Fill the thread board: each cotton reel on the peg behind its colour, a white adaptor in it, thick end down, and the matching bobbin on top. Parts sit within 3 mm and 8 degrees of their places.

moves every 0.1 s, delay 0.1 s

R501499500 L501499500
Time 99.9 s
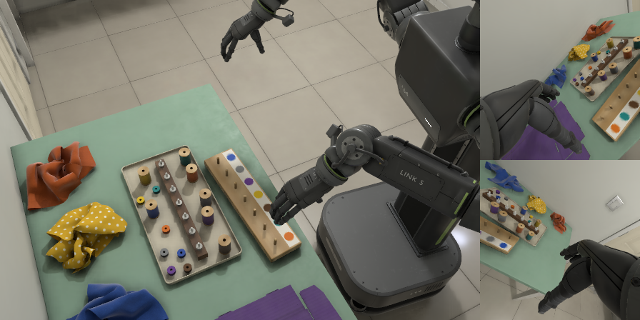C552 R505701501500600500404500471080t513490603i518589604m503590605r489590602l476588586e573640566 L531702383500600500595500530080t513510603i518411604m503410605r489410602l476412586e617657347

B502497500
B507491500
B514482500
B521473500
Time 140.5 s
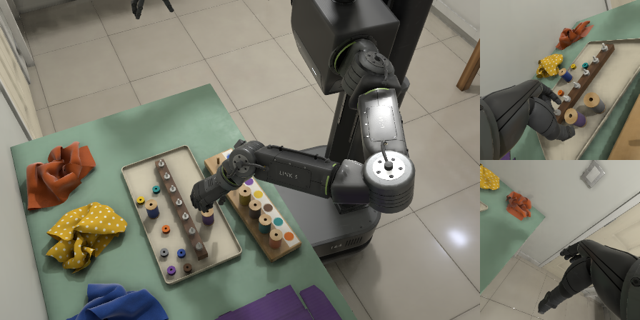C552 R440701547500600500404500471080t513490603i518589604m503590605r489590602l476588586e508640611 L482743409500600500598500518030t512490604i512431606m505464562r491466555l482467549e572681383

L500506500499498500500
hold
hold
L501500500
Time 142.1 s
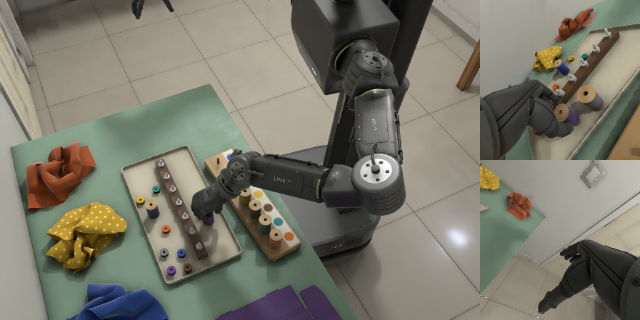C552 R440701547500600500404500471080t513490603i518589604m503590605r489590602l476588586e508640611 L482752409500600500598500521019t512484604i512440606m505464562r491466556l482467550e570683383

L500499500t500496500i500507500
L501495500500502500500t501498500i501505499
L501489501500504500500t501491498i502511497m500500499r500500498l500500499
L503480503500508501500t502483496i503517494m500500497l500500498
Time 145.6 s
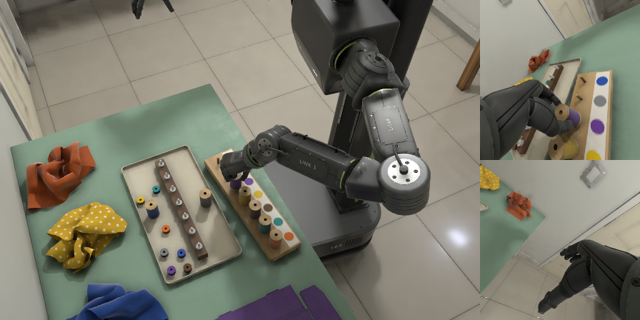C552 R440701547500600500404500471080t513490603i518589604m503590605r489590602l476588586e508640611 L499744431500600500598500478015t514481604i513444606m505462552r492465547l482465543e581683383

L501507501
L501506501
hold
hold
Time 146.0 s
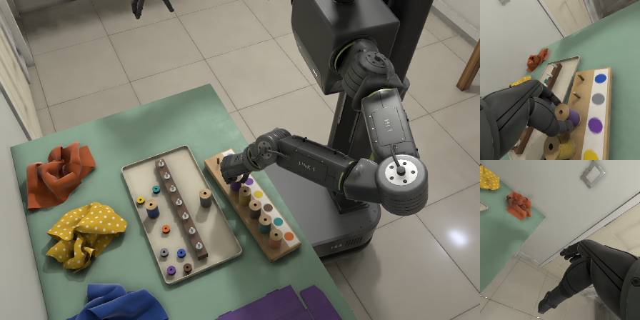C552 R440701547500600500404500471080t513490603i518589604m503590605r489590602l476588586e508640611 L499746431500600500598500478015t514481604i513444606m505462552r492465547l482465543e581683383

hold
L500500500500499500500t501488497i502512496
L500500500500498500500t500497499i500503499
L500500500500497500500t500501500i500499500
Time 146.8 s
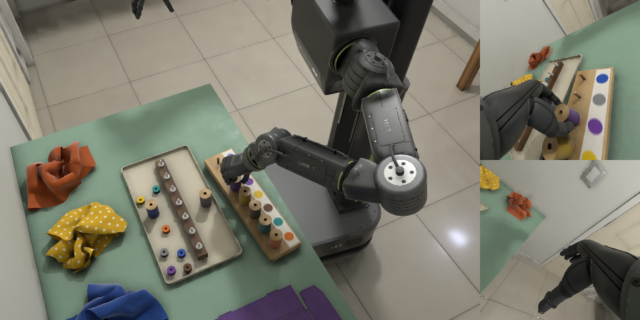C552 R440701547500600500404500471080t513490603i518589604m503590605r489590602l476588586e508640611 L499746430500600500599500483020t513484604i513441606m505462552r492465547l482465543e580683383

L500487500500498500500t500508500i500490500m500501506r500502503l501502504
L496478499500494500500t500505500m500502506r500501505l500501503
L489473496500489500500m500501506l501501505
L475477489500486500500m500500505r500500502
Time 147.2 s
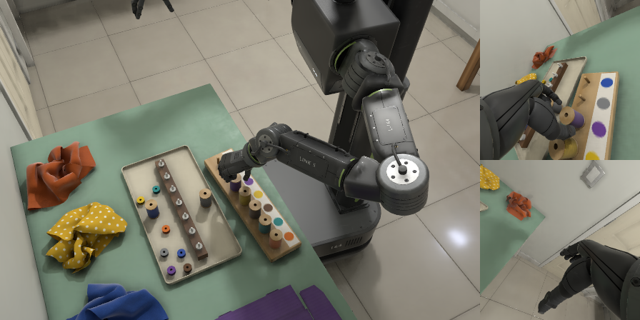C552 R440701547500600500404500471080t513490603i518589604m503590605r489590602l476588586e508640611 L497740430500600500599500490030t513490604i513432606m505464559r492466551l482466546e580682383

L461487482500484500500r500500502l500501503
L456501481499484500500l500501502
L460512483499484500500r500500502l500500501e461493503
L473520488499485501500r500500502l500500501e468498504
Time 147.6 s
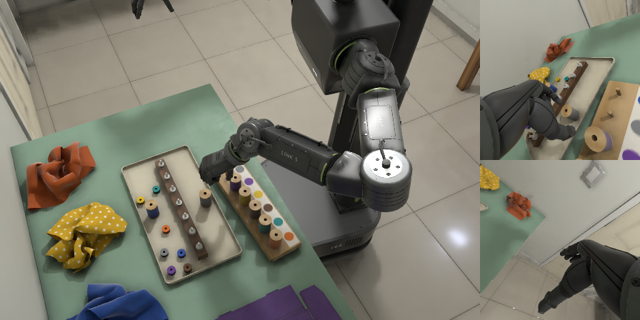C552 R440701547500600500404500471080t513490603i518589604m503590605r489590602l476588586e508640611 L484739424501600500600499509030t513490604i513432606m505463562r492466553l482467549e568679384

L485522493500486501500
L494518497
L499512499500495501500r500500501
hold
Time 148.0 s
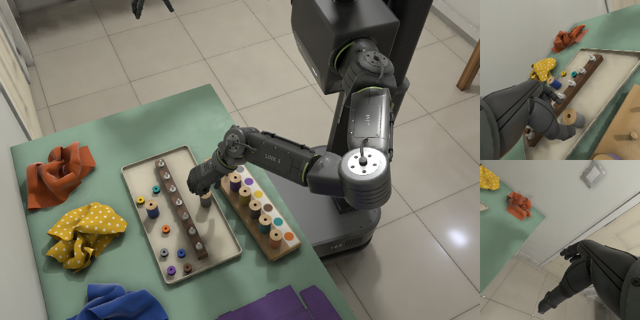C552 R440701547500600500404500471080t513490603i518589604m503590605r489590602l476588586e508640611 L480745422500600500598500521030t513490604i513432606m505463562r492466555l482467550e562680384

L501503500
hold
hold
hold
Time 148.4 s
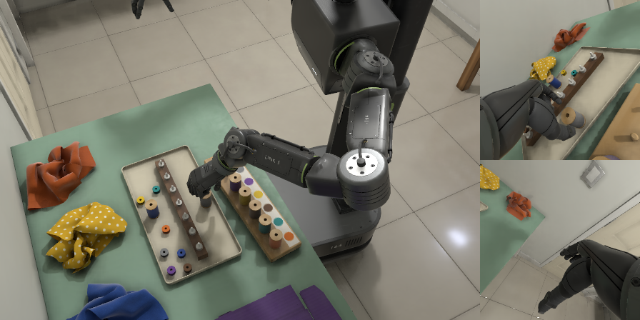C552 R440701547500600500404500471080t513490603i518589604m503590605r489590602l476588586e508640611 L480746422500600500598500521030t513490604i513432606m505463562r492466555l482467550e562680384

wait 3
L501507501t500495500i500505500
L501514501
L501516500
L500513500t499496500i500505500
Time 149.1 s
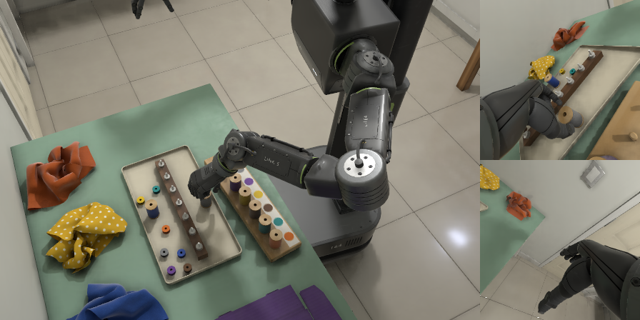C552 R440701547500600500404500471080t513490603i518589604m503590605r489590602l476588586e508640611 L480750422500600500598500521024t513486604i513436606m505463562r492466555l482467550e561682385

L500508500t499496500i500506500
hold
Lt500496500i500506500
L501498500t500496500i500506500
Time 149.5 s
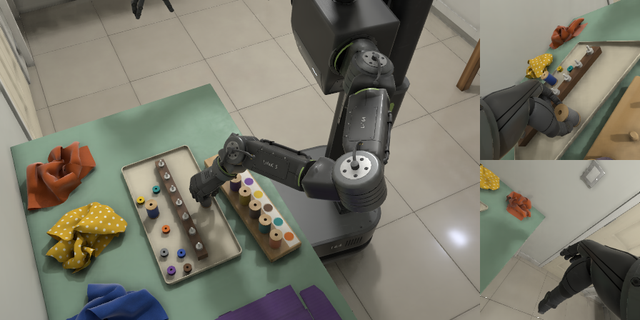C552 R440701547500600500404500471080t513490603i518589604m503590605r489590602l476588586e508640611 L479752422500600500598500521017t513482605i513442606m505463562r492466555l482467550e561682385

L502495501500502500500t500499500i500501500
L503490503500505500500t501494499i501507498r500500499
L507484509500510500500t501487497i502513496m500500497r500500497l501500498
L511479515500514500500t501481495i502519494
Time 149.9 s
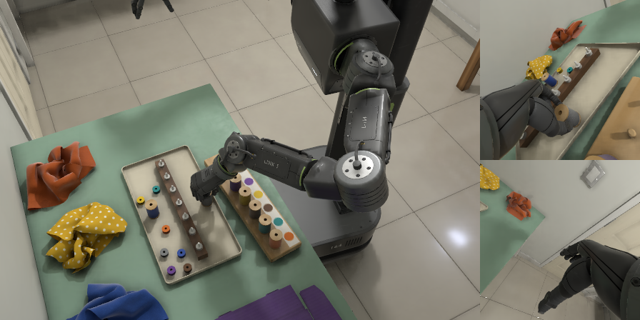C552 R440701547500600500404500471080t513490603i518589604m503590605r489590602l476588586e508640611 L480749423500600500599500516016t513482605i513443605m505463562r492466554l482467550e562682384

L518473524500516500500i502517494
L523469531500517500500t502481495i503518494m500500497r500500498l501500498
L526470535500518500500i503518494r500500498
L525475534500518500500m500500497r500500498l500500498e507490501
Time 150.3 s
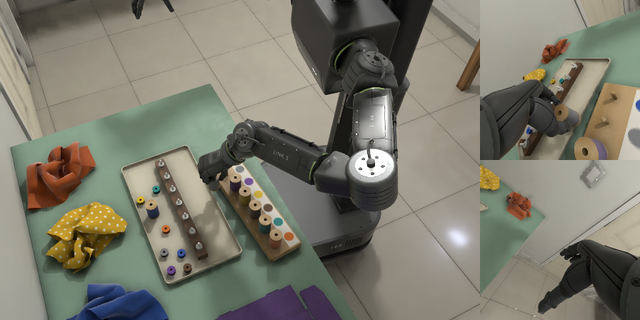C552 R440701547500600500404500471080t513490603i518589604m503590605r489590602l476588586e508640611 L487740432499600500600501497015t512481604i514444605m505463558r492466552l483467547e567679384

L521486529500517499500
L516496522500514499500m500500498r500500498l500500498
L510502514500510499500
L505505507m500500498r500500498l500499498
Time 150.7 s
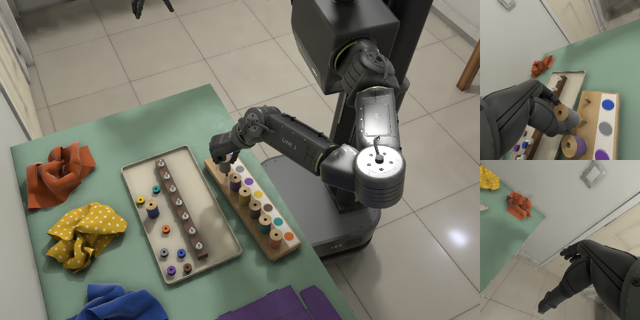C552 R440701547500600500404500471080t513490603i518589604m503590605r489590602l476588586e508640611 L493737441500600499598500479015t512481604i512444605m505463555r492466550l482467545e568677384

hold
hold
L501500500m500499498r499499499l500499499
hold
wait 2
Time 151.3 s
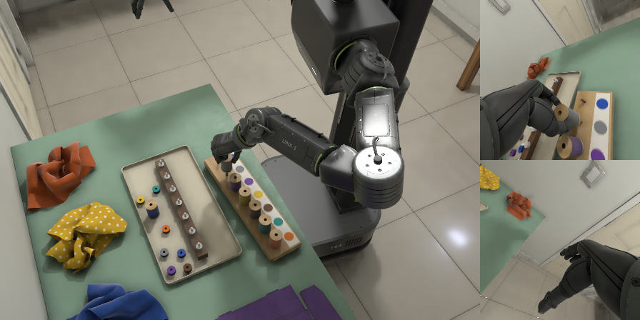C552 R440701547500600500404500471080t513490603i518589604m503590605r489590602l476588586e508640611 L493738441500600499598500478015t512481604i512444605m505462552r491465547l482465543e568678384

Lr500499499l500499499
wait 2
L501500500
L500502501
L500504501
L500505501
L501506501
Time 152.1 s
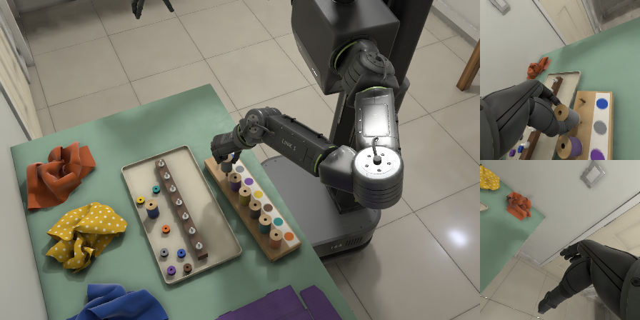C552 R440701547500600500404500471080t513490603i518589604m503590605r489590602l476588586e508640611 L493739441500600499598500478015t512481604i512444605m505462552r491465547l482465542e567678384

L501507501
L501507500
L501507500
L501507500
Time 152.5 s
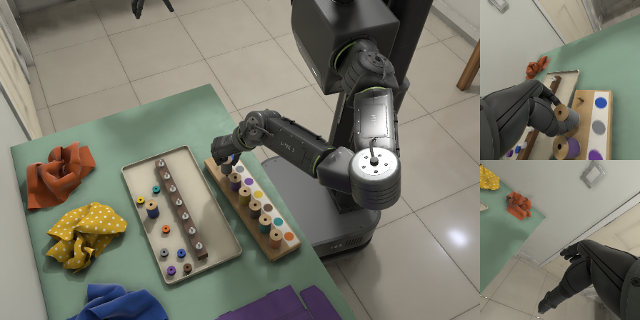C552 R440701547500600500404500471080t513490603i518589604m503590605r489590602l476588586e508640611 L493741441500600500598500478015t512481604i512444605m505462552r491465547l482465542e567679384

L501507500
L501506500
L501506501
L501506501
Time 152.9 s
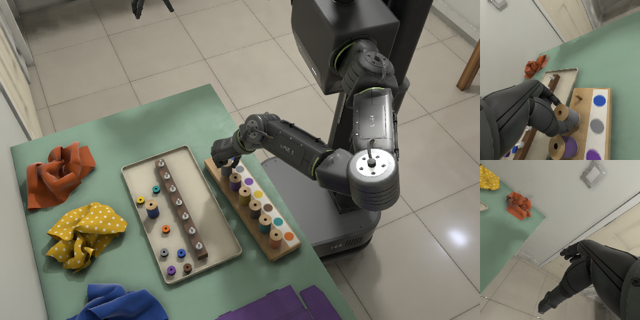C552 R440701547500600500404500471080t513490603i518589604m503590605r489590602l476588586e508640611 L493744441500600499598500478015t512481604i512444605m505462552r491465547l482465542e566680384

L501507501
L501506500
hold
Lt501481495r500499500
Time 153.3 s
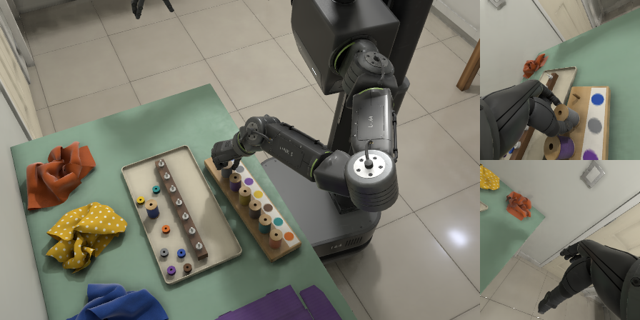C552 R440701547500600500404500471080t513490603i518589604m503590605r489590602l476588586e508640611 L493746441500600500597500478015t512481604i512444605m505462552r491465547l482465542e566681384

L501500500
hold
hold
L501500500500498500500t501487497i502512497
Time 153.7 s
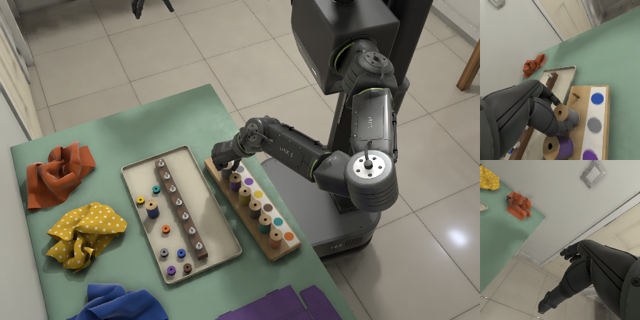C552 R440701547500600500404500471080t513490603i518589604m503590605r489590602l476588586e508640611 L493746441500600499598500478015t512481604i512444605m505462552r492464547l482465542e566681384

L501500500500497500500t500497500i500503500
L501500500500497500500t500501500i500499500
L501499501500497501500t500502500i500499500
L501499500500497500500t500502500i500498500
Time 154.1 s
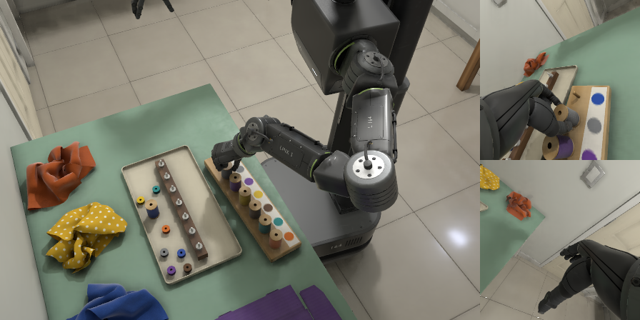C552 R440701547500600500404500471080t513490603i518589604m503590605r489590602l476588586e508640611 L493746441500600500598500481018t512483605i512442606m505462552r492464547l482465542e566681384

L501498500500496500500t500502500i500498500
L501494500t501506500i500493500m500501502r500500501l500501501
L500488500t501507500i500491500m500501505r500500503l500502504
L495480498500497500500t501505500m500500506r500501503l500501503
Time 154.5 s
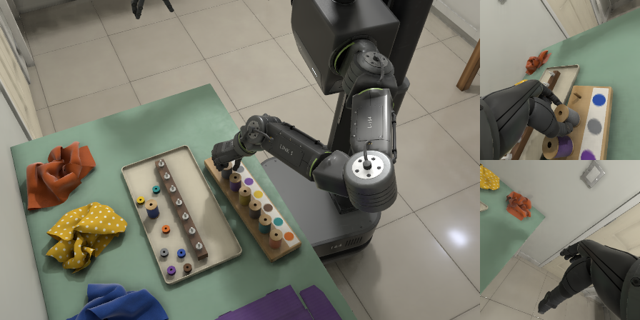C552 R440701547500600500404500471080t513490603i518589604m503590605r489590602l476588586e508640611 L493745441500600500599500484024t512486605i512438606m505463553r492464547l481465543e566681384

L488476493500494500500m500500505r500502506l501501505
L474478485500492500500m500500505r500501503
L462484477500491500500m500501504r500500503l500500502e482488504
L452489472500491501500r500500502l500500501e476487506
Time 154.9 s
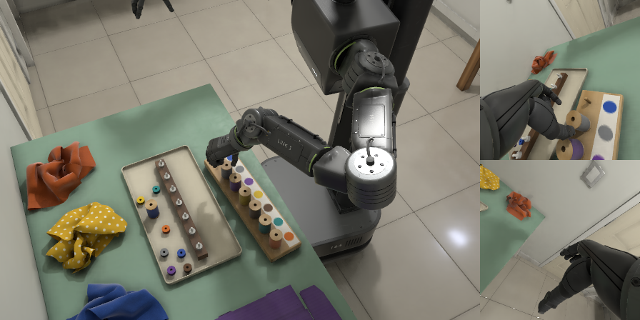C552 R440701547500600500404500471080t513490603i518589604m503590605r489590602l476588586e508640611 L487738438500600500600499491030t512490605i512432606m505463560r492465553l482467548e563678384

L448494469500491501500l500500501
L447497469500490501500
L447500469500490501500r500501501l500500501
L448503469499490501500
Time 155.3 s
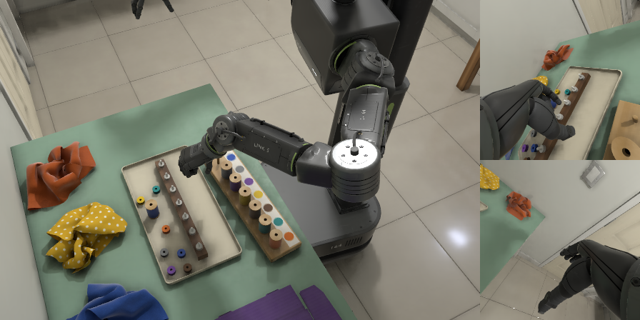C552 R440701547500600500404500471080t513490603i518589604m503590605r489590602l476588586e508640611 L470736428501600500600499502029t513490605i512432606m505464562r492466554l482467549e553675387

L449507469499491501500
L453511472499491501500l501501501e466503515
L460514476499491501500
L471517482499491501500
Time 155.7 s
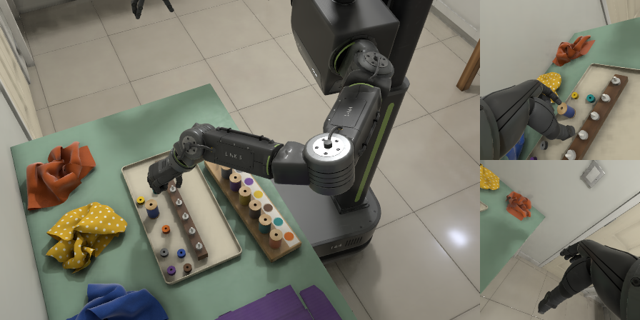C552 R440701547500600500404500471080t513490603i518589604m503590605r489590602l476588586e508640611 L452739417501600501599499513029t513490605i512432606m505464562r492466555l482467550e542676392

L482518489499492501500
L491516494
L497511497
L500506500
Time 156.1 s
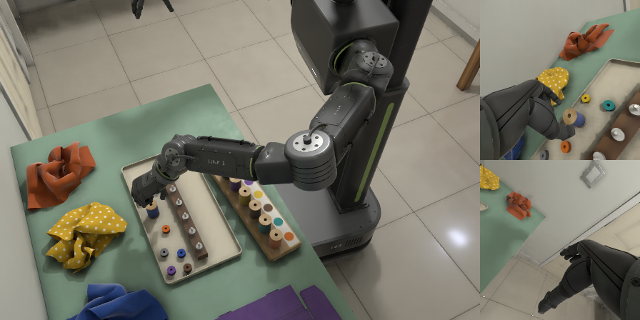C552 R440701547500600500404500471080t513490603i518589604m503590605r489590602l476588586e509640611 L446745413501600500598499521029t513490605i512432606m505464562r492466555l482468550e537679394

L501502500
hold
hold
hold
hold
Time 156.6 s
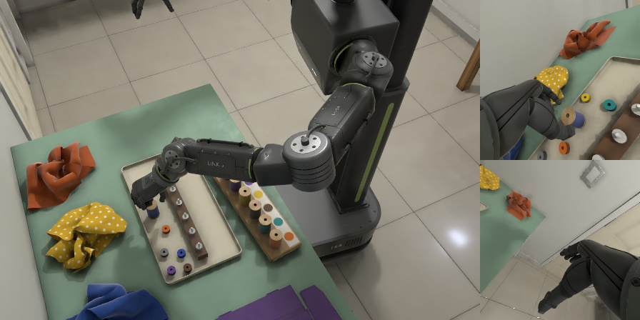C552 R440701547500600500404500471080t513490603i518589604m503590605r489590602l476588586e509640611 L446746413500600500598500521029t513490605i512432606m505464562r492466555l482468550e537679394

hold
L501507500t500495500i500505500
L501515500
L501517500t500495500i500505500
L501514501t500496500i500506500
Lt500496500i500506500
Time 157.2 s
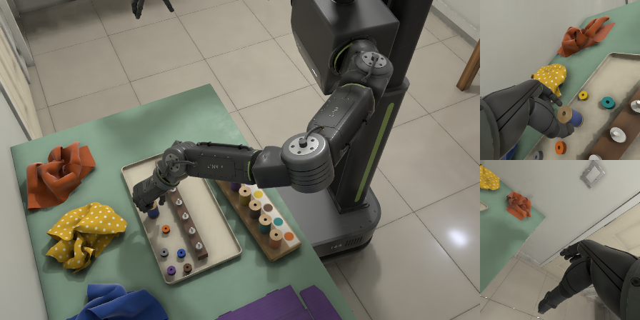C552 R440701547500600500404500471080t513490603i518589604m503590605r489590602l476588586e509640611 L446750413500600500598500521022t513485605i512437606m505464562r492466555l482468550e536681395

Lt500496500i500507500
L501500500t500495500i501507500
L501499500t500499500i501503500
L501495500t500493499i501509498l500500499
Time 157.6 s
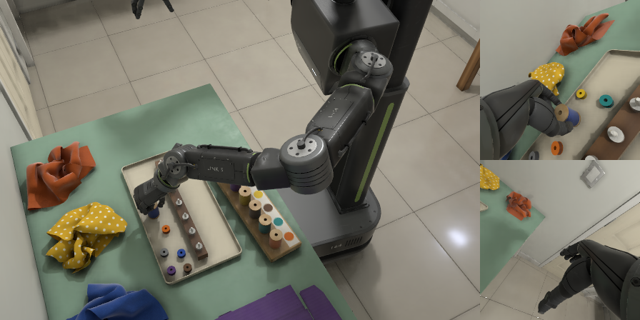C552 R440701547500600500404500471080t513490603i518589604m503590605r489590602l476588586e509640611 L446752413500600500598500521017t513482605i512442606m506464562r492466555l482468550e536682395

L502490501t501486496i502515495m500500498r500500498l500500498
L505481504t502480494i503519493m500500497e504490498
L511473509r500500497l501500498e508486496
L520468518t502480495i503518494m500500497l501500498e513481494
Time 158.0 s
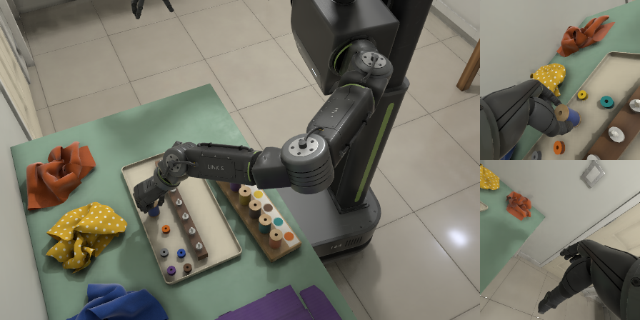C552 R440701547500600500404500471080t513490603i518589604m503590605r489590602l476588586e508640611 L446748414500600500598500521015t513482604i513444605m506464560r492467554l482467548e538679394

L529467527i502519494m500500497r500500498
L538469534r500500498l500500498
L544473539
L548479543m500500497r500500498l500500498
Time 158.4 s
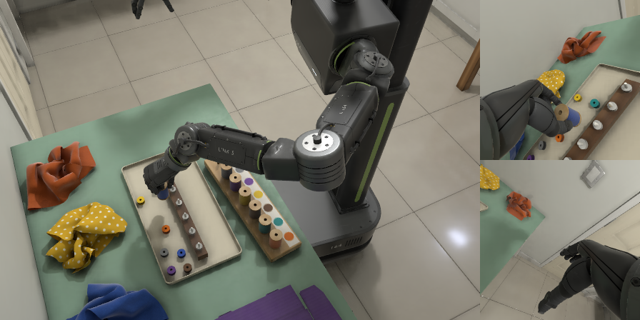C552 R440701547500600500404500471080t513490603i518589604m503590605r489590602l476588586e508640611 L456737423500600499598501521015t513481604i513444606m506464557r492467551l483467546e544674391

L549483544e512491496
L550489545t501481495r500500498l500499498e507493498
L549493545e502494500
L546500541m500499499r500499498e497498502
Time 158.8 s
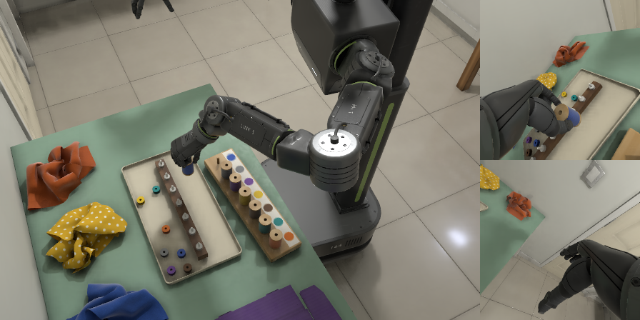C552 R440701547500600500404500471080t513490603i518589604m503590605r489590602l476588586e508640611 L472732438499600499598501521015t513481604i512444606m506464554r492467549l482467544e548672390

L540506536e493500502
L531512527e490504504
L521516519e489506504
L512515510
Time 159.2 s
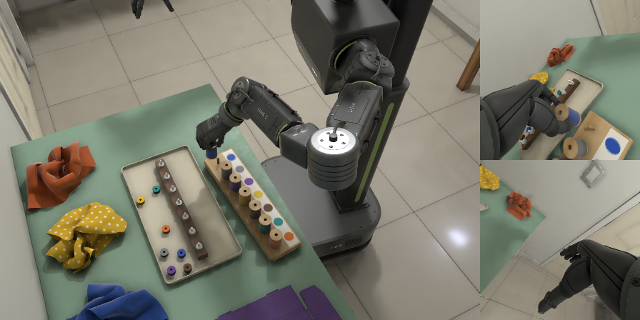C552 R440701547500600500404500471080t513490603i518589604m503590605r489590602l476588586e508640611 L486735450500600499598500521015t513481604i512444606m506463553r492466548l482466544e545672391

L505511504r499499500l500499499
hold
hold
hold
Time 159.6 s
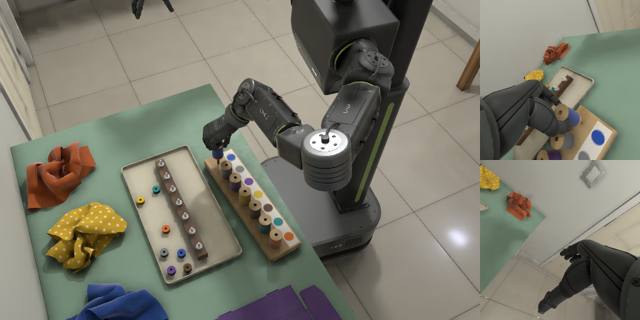C552 R440701547500600500404500471080t513490603i518589604m503590605r489590602l476588586e508640611 L487738451500600500598500521015t513481604i512444606m506463553r491465548l482465543e544674391

L501500501r500499499
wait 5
L501500499
L501502499
L501504499
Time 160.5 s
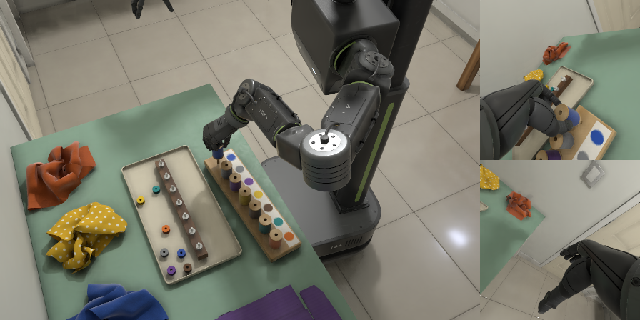C552 R440701547500600500404500471080t513490603i518589604m503590605r489590602l476588586e508640611 L487738451500600500598500521015t513481604i512444606m506463553r491464547l482465543e544674391

L501505500
L501506500
L501506500
L501507500
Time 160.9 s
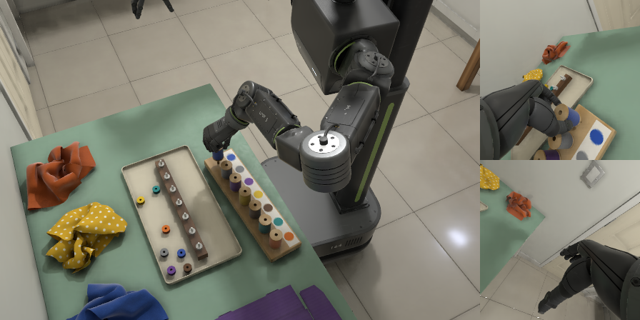C552 R440701547500600500404500471080t513490603i518589604m503590605r489590602l476588586e508640611 L487740451500600500598500521015t513481604i512444606m506463553r491464547l482465543e544675391

L501507500
L501507500
L501506500
L501507500
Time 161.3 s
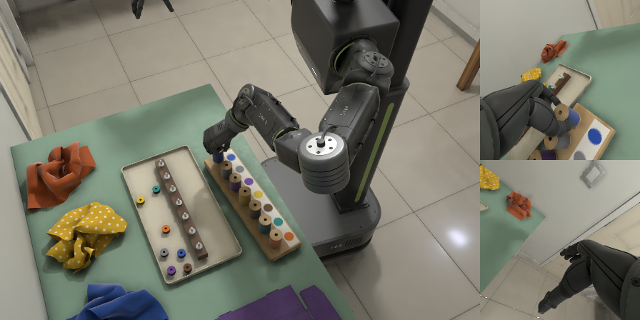C552 R440701547500600500404500471080t513490603i518589604m503590605r489590602l476588586e508640611 L487742451500600500598500521015t513481604i512444606m506463553r491464547l482465543e543677391

L501507500
L501507500
L501506500
L501506500t500481495r500499500
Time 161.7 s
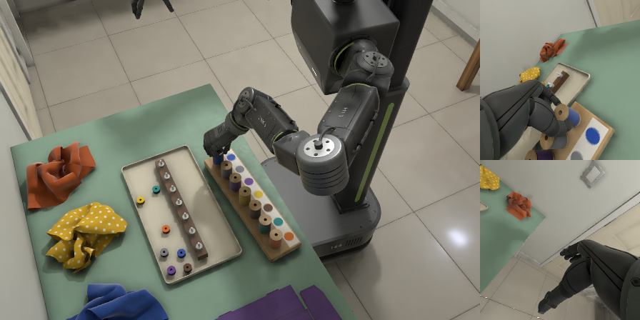C552 R440701547500600500404500471080t513490603i518589604m503590605r489590602l476588586e508640611 L487745451500600500598500521015t513481604i512444606m506463553r491464547l482465543e543678391

hold
hold
hold
L501500500500501500500t501483496i503518494
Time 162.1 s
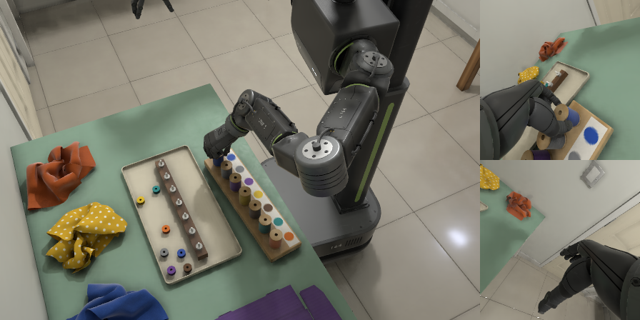C552 R440701547500600500404500471080t513490603i518589604m503590605r489590602l476588586e508640611 L487746451500600500598500521015t513481604i512444606m506463553r491464547l482465543e542679391

L501500500500502500500t500492499i501508498
L501500500500503500500t500501500i500499500
L501499500500503500500
L501499500500503500500t500501500i500498500
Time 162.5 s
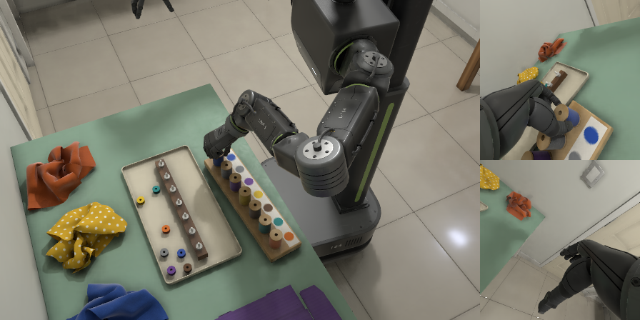C552 R440701547500600500404500471080t513490603i518589604m503590605r489590602l476588586e508640611 L487746451500600500598500519017t513482605i512442606m506463553r491464547l482465543e543679391

L501498500500504500500t500502500i500498500
L501494500t500504500i500496500
L501488499t500506500i500492500m500501504r500502502l500500502e504492499
L500481494t500504500i500494500m500501506r500501502l500501503e509487497
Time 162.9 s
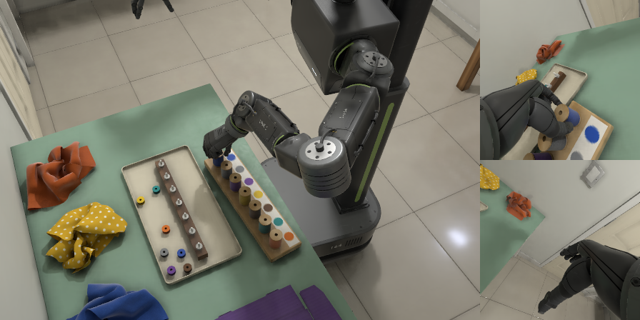C552 R440701547500600500404500471080t513490603i518589604m503590605r489590602l476588586e508640611 L487745451500600500599500515022t513485605i512439606m506463553r492464547l482465543e544678390

L498477485500499501500t500501500m500501506r500502505l500502505
L496479469m500500505r500501503l500501503
L494485455500498500500
L493491445m500500502r500501503l501500501
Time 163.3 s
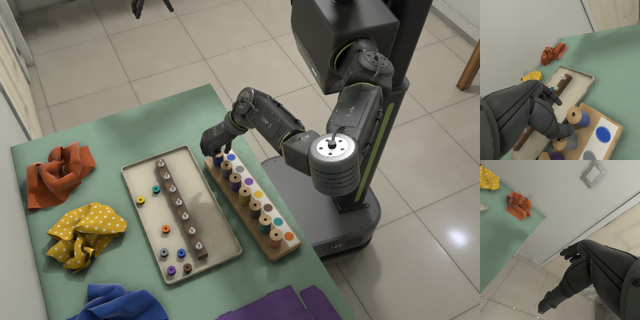C552 R440701547500600500404500471080t513490603i518589604m503590605r489590602l476588586e508640611 L486738445500600500599500516026t513488605i512434606m506464560r492466551l482467547e553675387

L492495440500498500500l501500501
L492498439m500500501e537505492
L492500439r500500502l500500501e532504494
L492502439500498501500l500500501
